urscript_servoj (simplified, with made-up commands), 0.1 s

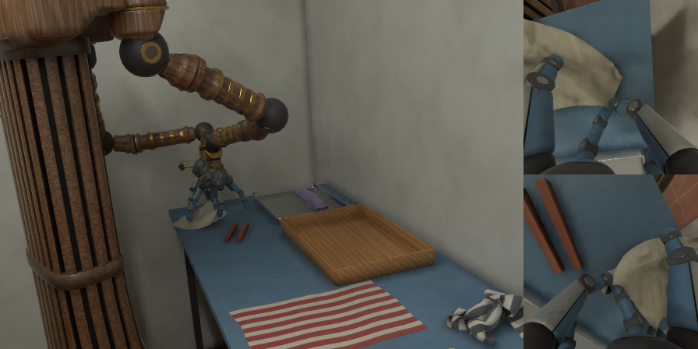R joints 10 61 -109 93 59 -75 18, 497 126 55, 0 0 -100, 29 96 0, 0, tips 0 -9 181, 119 0 176, 0 10 181, -118 0 176. L joints 71 40 -97 101 39 -94 -48, 580 303 55, -1 0 -100, -18 98 0, 0, tips 0 8 179, 115 0 177, -1 -10 181, -129 0 171. Torso joints 513. Base. Camera -580 -1548 725, 59 76 -26, 77 -63 -8
right: servoj([0.1781, 1.0721, -1.8937, 1.6207, 1.0360, -1.3115, 0.3153])
right: rq_move(255)
right: set_thumb([0.000, -0.009, 0.181])
right: set_index([0.119, 0.000, 0.176])
right: set_middle([0.000, 0.010, 0.181])
right: set_ring([-0.118, 0.000, 0.176])
left: servoj([1.2417, 0.6943, -1.6970, 1.7662, 0.6860, -1.6448, -0.8422])
left: rq_move(255)
left: set_thumb([0.000, 0.008, 0.179])
left: set_index([0.115, 0.000, 0.177])
left: set_middle([-0.001, -0.010, 0.181])
left: set_ring([-0.129, 0.000, 0.171])
set_torso([0.513])
set_base([0.000, 0.000, 0.0000])

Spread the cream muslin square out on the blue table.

right: servoj([0.1915, 1.0762, -1.8872, 1.5949, 1.0474, -1.3035, 0.2751])
right: set_thumb([0.000, 0.002, 0.175])
right: set_index([0.118, 0.000, 0.176])
right: set_middle([0.000, -0.002, 0.174])
right: set_ring([-0.118, 0.000, 0.175])
left: servoj([1.1815, 0.6974, -1.6571, 1.7260, 0.6892, -1.6331, -0.8383])
left: set_thumb([0.000, -0.007, 0.170])
left: set_index([0.116, 0.000, 0.177])
left: set_middle([0.000, 0.013, 0.167])
left: set_ring([-0.130, 0.000, 0.171])
set_base([0.000, 0.000, -0.0003])
